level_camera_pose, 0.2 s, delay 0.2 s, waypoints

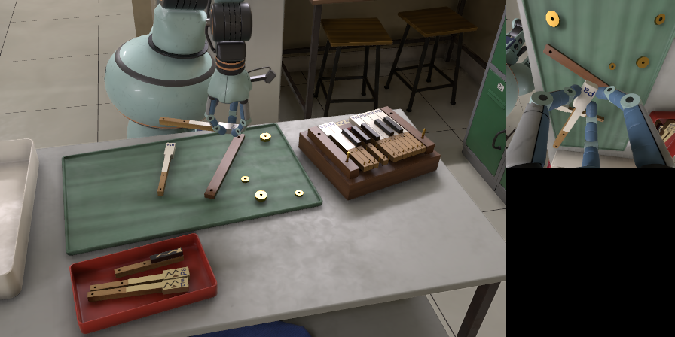R -43 691 1005, -3 100 4, -18 4 -98, 22, tips 0 -24 147, 14 9 147, -13 9 147. Base. Camera 818, 1 63 78, 100 -1 0
R489673501497600504482504402022t500500500i500500500m500500500 B500500500

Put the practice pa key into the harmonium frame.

R495672503497600505497505400008t500509497i500494499m501494499
